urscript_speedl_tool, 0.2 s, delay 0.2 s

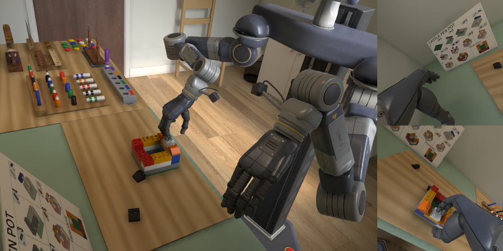R 27 602 850, 7 100 3, -88 8 -47, 37, tips 15 20 124, 24 73 125, 6 72 125, -10 41 64, -22 40 58. L 170 430 431, 0 100 0, 74 0 67, 96, tips 15 12 123, 21 -106 124, 4 -106 125, -13 -107 122, -28 -104 102. Base. Camera 718, 7 55 83, 99 -12 0

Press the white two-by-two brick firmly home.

speedl(in_tool([-0.002, -0.001, 0.040, 0.00, 0.00, 0.00]), a=5) # right
rq_move(156) # right
set_thumb([0.000, 0.000, 0.000]) # right
set_index([0.000, 0.000, 0.000]) # right
set_middle([0.000, 0.000, 0.000]) # right
set_ring([0.000, 0.000, 0.007]) # right
set_little([0.000, 0.000, 0.000]) # right
speedl(in_tool([-0.001, 0.002, -0.001, 0.00, 0.00, 0.00]), a=5) # left
rq_move(0) # left
set_thumb([0.000, 0.000, 0.000]) # left
set_index([0.000, 0.000, 0.000]) # left
set_middle([0.000, 0.000, 0.000]) # left
set_ring([0.000, 0.000, 0.000]) # left
set_little([0.000, 0.000, 0.000]) # left
set_base([0.000, 0.000, 0.00])
